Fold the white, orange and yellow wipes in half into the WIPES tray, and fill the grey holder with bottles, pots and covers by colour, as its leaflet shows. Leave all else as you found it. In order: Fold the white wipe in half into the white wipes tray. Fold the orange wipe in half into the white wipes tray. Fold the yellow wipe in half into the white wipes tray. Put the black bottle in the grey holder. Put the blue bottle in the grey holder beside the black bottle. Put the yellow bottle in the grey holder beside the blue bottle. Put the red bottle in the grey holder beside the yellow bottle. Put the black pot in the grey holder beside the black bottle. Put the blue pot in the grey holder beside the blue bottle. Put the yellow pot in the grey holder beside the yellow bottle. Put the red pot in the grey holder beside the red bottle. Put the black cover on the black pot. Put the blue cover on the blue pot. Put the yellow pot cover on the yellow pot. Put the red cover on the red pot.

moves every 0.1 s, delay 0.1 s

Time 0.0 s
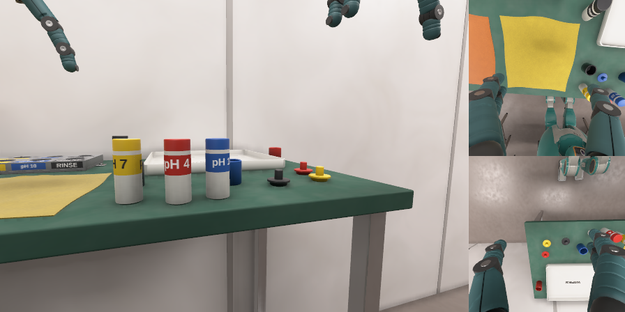C505 R547465322500600500405500468126t500425646i512574647m488574647e607421281 L422473332500600500595500532126t500575645i512426647m488426647e394428263 E481506

hold
R500497500 L500497500
R500491499e501492499 L500490500e497502503
R500482499501500500500e501483498 L501481499501500500500e496499504
R500475499e500476496 L500474499e498493504
R501471499e498474495 L500470499501500501500e502489504
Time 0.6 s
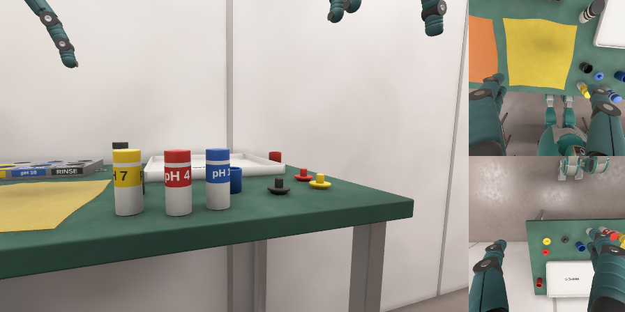C505 R547463321500600501405500468126t500425646i512574647m488574647e607423279 L423472331501600501595499532126t500575645i512426647m488426647e394432263 E481506

R501473499e497473494 L500472500e503486503
R500478500e498474494 L500477500e503485501
R500479500e498474494 L500479500e504484501
R500479500501500500500e499474494 L500480500e504484500
R500480500e498472493 L500480500e505484500
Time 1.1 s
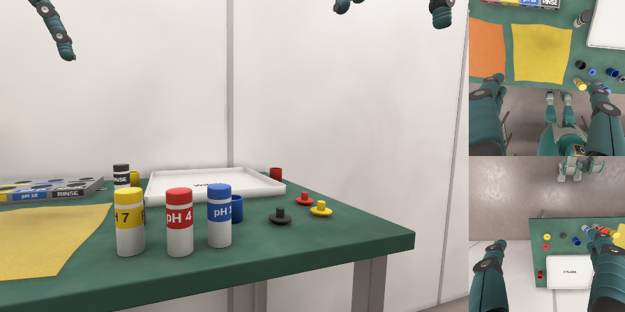C505 R548462319500600501405500468126t500425646i512574647m488574647e606421275 L423470329500600501595500532126t500575645i512426647m488426647e395437263 E481506

R500482501500500500500e497472493 L500483501e505485500
R500489502499500500500e496473495 L500490501499500500500e505488500
R499498502499500500500e497485499 L500500502e503498502
R499502502499500500500 L500504502
L499505501499500500500
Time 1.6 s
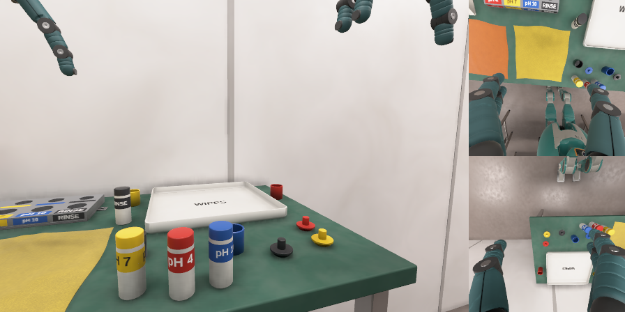C505 R548468319500600500405500468126t500425646i512574647m488574647e605418271 L423477329500600500595500532126t500575645i512426647m488426647e398442262 E481506

R500497500
hold
L501498499 E501500
E514502
E540506
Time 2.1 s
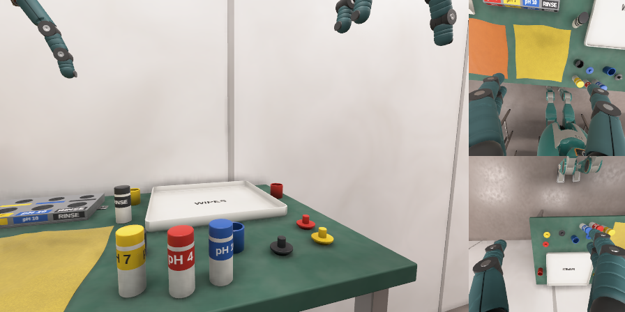C505 R548468319500600500405500469126t500425646i512574647m488574647e605419271 L424477329500600500595500531126t500575645i512426647m488426647e398442263 E481506

E573510
E606515
E630518
E644520
E644520
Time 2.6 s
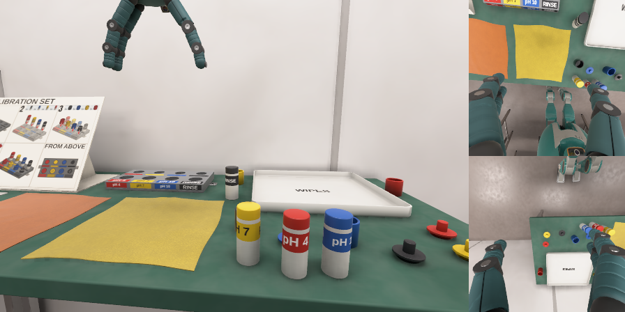C509 R584466286500600500401500515126t500425646i512574647m488574647e613417218 L478475352500600500599500485126t500575645i512426647m488426647e425441304 E509510

E631518
E607515
E573510
hold
hold
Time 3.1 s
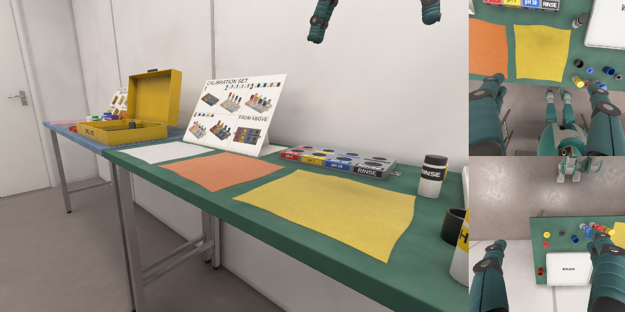C514 R602464228500600500427500569126t500425646i512574647m488574647e587415155 L552473342500600500572500431126t500575645i512426647m488426647e481439333 E543515

hold
hold
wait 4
R500501500
R501502501501502500500
R501502502501503500500
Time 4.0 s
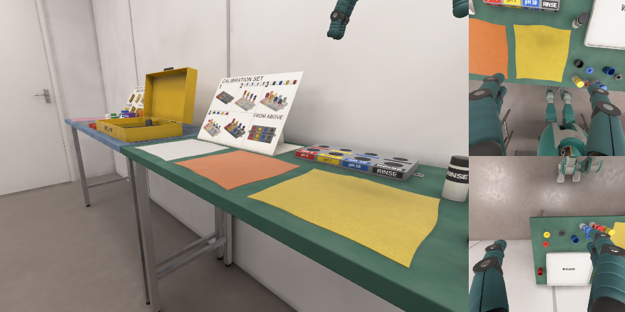C514 R602464224500600500430500571126t500425646i512574647m488574647e584415152 L556473340500600500570500429126t500575645i512426647m488426647e485439334 E545515

R502503504502504499500
R502505505503505499500
R503506506503506500500
R504506507503508500500
R504507508504509500500
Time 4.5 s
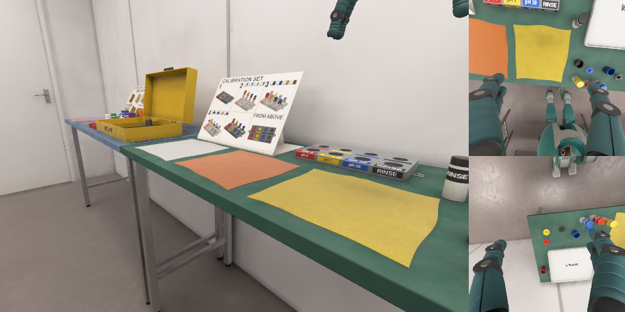C514 R603467227501600504437497578126t500425646i512574647m488574647e585416152 L556473340500600500570500429126t500575645i512426647m488426647e485439334 E545515

R504508509505510499500e505505498
R504509510506511500500
R505510511506512500500
R505511512507512500500
R505511512507513501500
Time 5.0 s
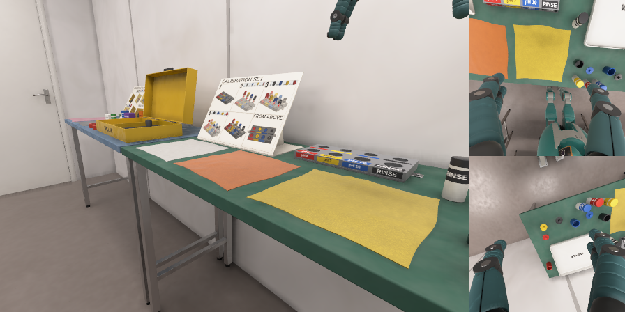C514 R605472232503599513454489588126t500425646i512574647m488574647e586417152 L556473340500600500570500429126t500575645i512426647m488426647e485439334 E545515

R505511513508515502500e505507498
R505512514509516502500e506508498
R505512515510516503500e505507497
R505511515510517503500e505506497
R504512516511518504500
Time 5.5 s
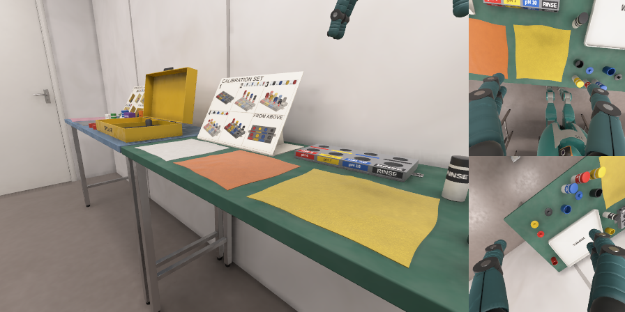C514 R608478240505596528481474595126t500425646i512574647m488574647e589420151 L556473340500600500570500429126t500575645i512426647m488426647e485439334 E545515

R504512517512519506500
R504512516512519507500
R503511516513519508500e505508497
R502510517513519509500e506510496
R501509517514519511500
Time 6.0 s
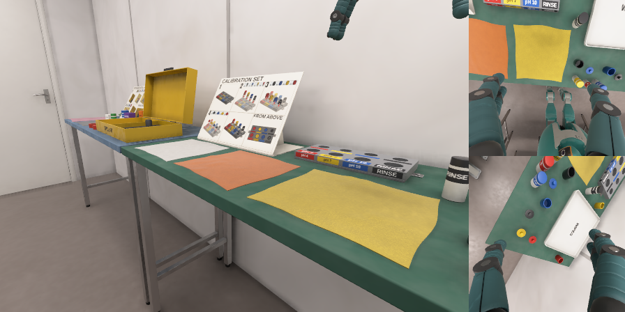C514 R610484250507589546519454587126t500425646i512574647m488574647e591423150 L556473340500600500570500429126t500575645i512426647m488426647e485439333 E545515

R500509517515520513500
R499508516515520514500
R498507516516519515500e505509495
R498506515517518516500e507513493
R498506514519516517500
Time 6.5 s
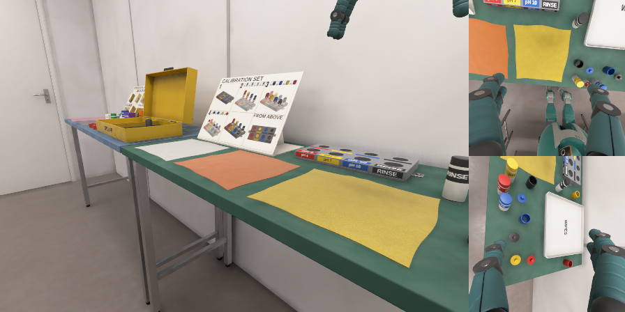C514 R610488259507574567559443557126t500425646i512574647m488574647e593427149 L556473340500600500570500429126t500575645i512426647m488426647e485439333 E545515

R497505512520513516500
R496505508519509513500e504512492
R494505505519504509500e504513491
R490506501519498505500e504513491
R483505497519494503500e502514491
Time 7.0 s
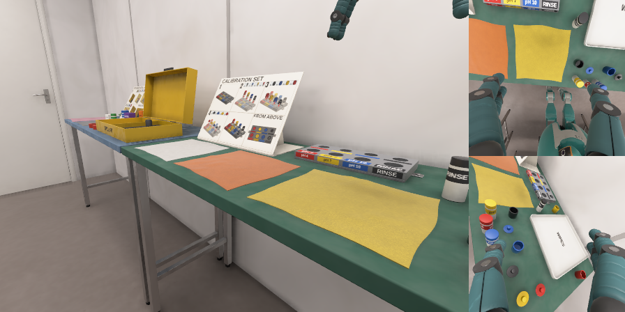C514 R608490265504548587580446526126t500425646i512574647m488574647e596433145 L556473340500600500570500429126t500575645i512426647m488426647e485439333 E545515

R475502493519490502500e502512490
R466499489519486502500e501511491
R460491487519482500500e500510491
R459480487520479494500e499505492
R462471489520478484500e498501494
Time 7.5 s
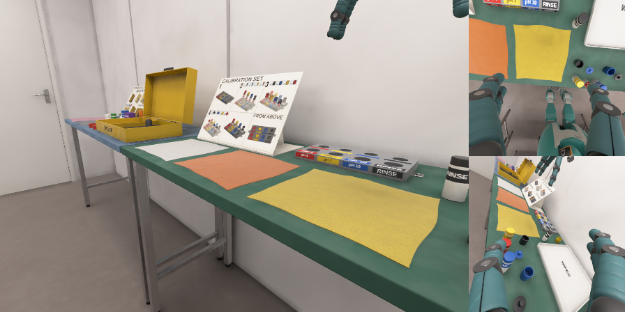C514 R591487260481515597575438524126t500425646i512574647m488574647e597440140 L556473340500600500570500429126t500575645i512426647m488426647e485439334 E545515

R469466491519479476500e497497496
R474468492517481472500e496496496
R476473491516482471500
R477478488516482470500
R478483486515482470500e497498496
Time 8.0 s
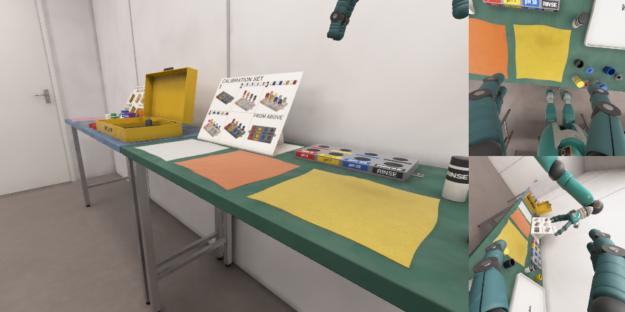C514 R574471255450502586528406519126t500425646i512574647m488574647e595440137 L556473340500600500570500429126t500575645i512426647m488426647e485439334 E545515

R480488484514482471500e498500495
R483493483513482471500e498501496
R485498482511482470500e497500496
R489502482510483470500e498501496
R493505482509483470500e499501497
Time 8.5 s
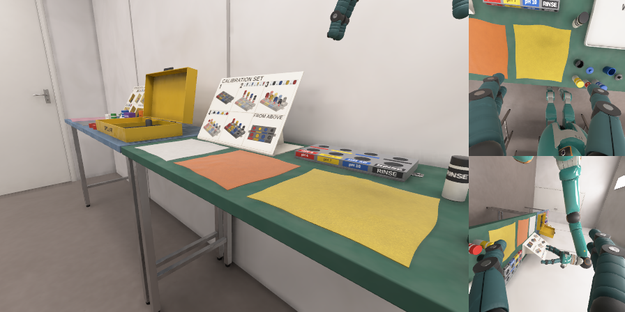C514 R564467245429518568471405495126t500425646i512574647m488574647e593439134 L556473340500600500570500429126t500575645i512426647m488426647e485439334 E545515

R498509482508484470500e499502496
R504511483507485470500e499502497
R509511485506485470500e499501497
R514511486505486470500e500502498
R519510487504488470500e500503497
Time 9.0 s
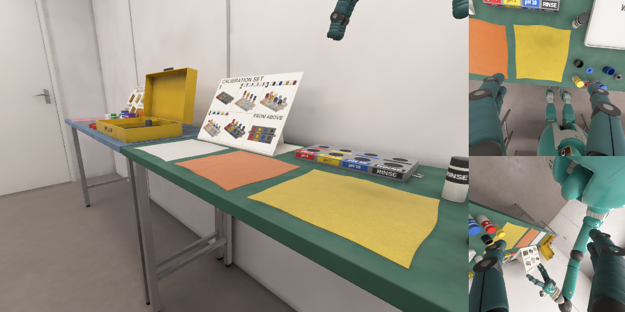C514 R566474236431551552430436469126t500425646i512574647m488574647e592439133 L556473340500600500570500429126t500575645i512426647m488426647e485439333 E545515

R523509489503489470500e500502497
R527508490502490470500e500502499
R531504491501492470500e500502499
R534500492500493471500e500501499
R536497493500495472500e501502500
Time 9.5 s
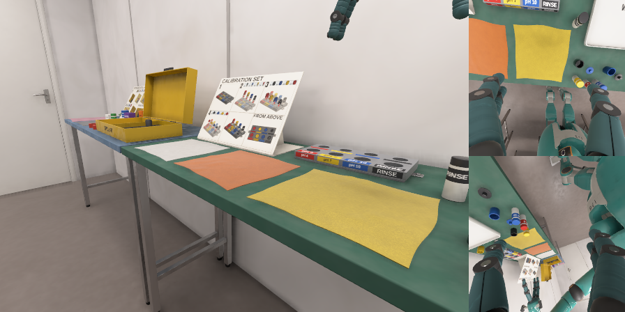C514 R581478230460580544414483452126t500425646i512574647m488574647e592440131 L556473340500600500570500429126t500575645i512426647m488426647e485439333 E545515

R538494493499496472500e501502499
R539488494499497472500e501501500
R539486494499499473500e501501500
R537484496499500475500e503502502
R531484502499500480500
